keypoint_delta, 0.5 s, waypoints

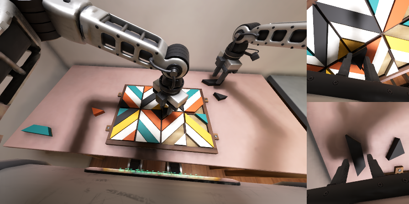R 336 369 414, 0 100 0, 1 0 -100, 45. L 51 350 213, 0 100 0, 64 0 -77, 29. Base. Head 4 55. Camera 414, 0 82 57, 100 0 0

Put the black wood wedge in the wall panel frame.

R501505500 L500502501495499506507500490 B500500500 E500500
